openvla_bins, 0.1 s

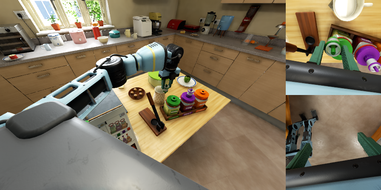R 518 242 138, -10 84 53, 90 30 -32, 110. L 150 -56 609, 0 73 69, 94 -23 24, 40. Base. Head 26 44. Camera 621, 0 -72 -70

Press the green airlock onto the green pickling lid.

128 128 128 128 128 128 255 138 133 123 129 132 129 67 128 128 128 128 128
